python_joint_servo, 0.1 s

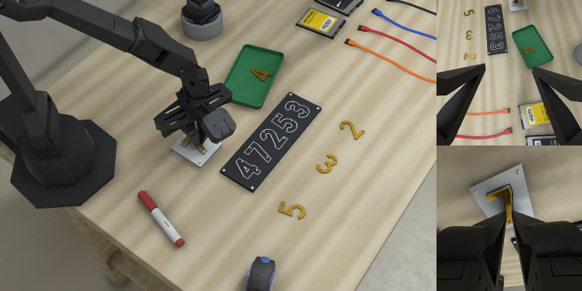R joints 51 -3 135 -7 47 69, 247 -268 829, 9 -4 -100, 23 97 -1, 7. L joints 48 -2 112 39 43 108, 283 90 975, 1 -66 -75, -99 9 -10, 66. Camera 705 -654 1645, -42 40 -81, 74 67 -5
right.servo_j([0.894, -0.053, 2.348, -0.129, 0.821, 1.210])
right.gripper.move(0.007)
left.servo_j([0.838, -0.038, 1.958, 0.685, 0.757, 1.882])
left.gripper.move(0.066)

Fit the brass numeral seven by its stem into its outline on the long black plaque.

right.servo_j([0.894, -0.065, 2.343, -0.128, 0.839, 1.208])
right.gripper.move(0.000)
